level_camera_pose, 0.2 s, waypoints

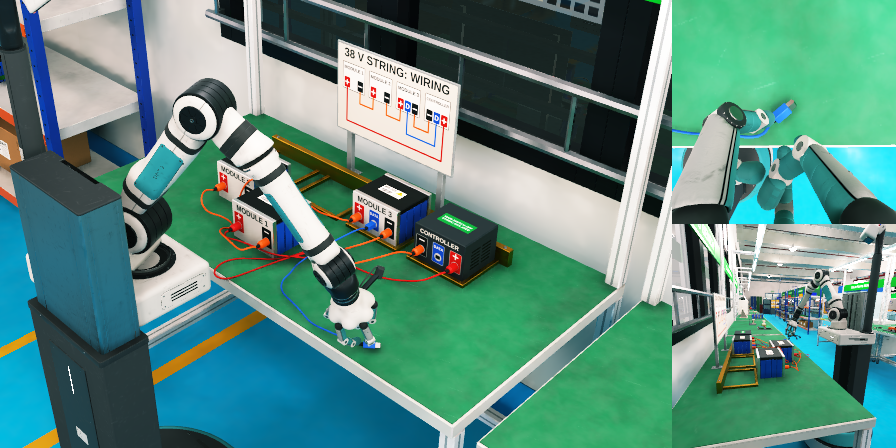R 67 1328 1599, 26 92 29, -12 33 -94, 31, tips 0 -30 147, -20 6 93, 12 16 147, -12 17 146, -26 -8 108. Base. Camera 1394, 0 54 84, 100 -1 0
R517832650526592529488533406031t500500500i500500500m500500500r500500500l500500500 B500500500

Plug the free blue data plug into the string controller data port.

R516832649524590535497537407031
